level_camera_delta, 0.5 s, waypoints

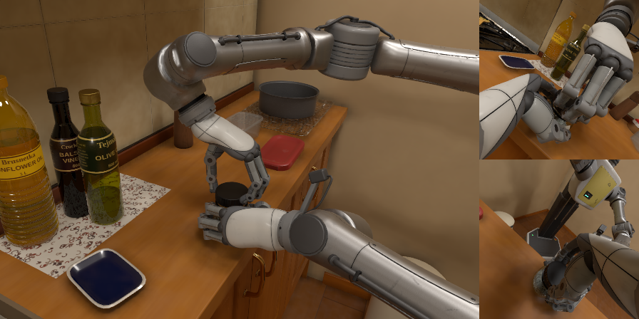R 7 348 562, 0 100 0, 96 0 -26, 52, tips 13 14 134, 25 80 135, 6 84 135, -12 76 131. L 2 391 558, -25 40 88, 96 0 27, 62, tips 12 -10 134, 25 -85 136, 7 -90 135, -11 -89 132. Camera 429, 2 46 89, 100 -5 0

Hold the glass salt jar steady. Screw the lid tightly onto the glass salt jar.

R500501500500504500485t501539490i498477493m500487496r501495499 L500500500500500500485t504458491i498523495m499515497r500506500
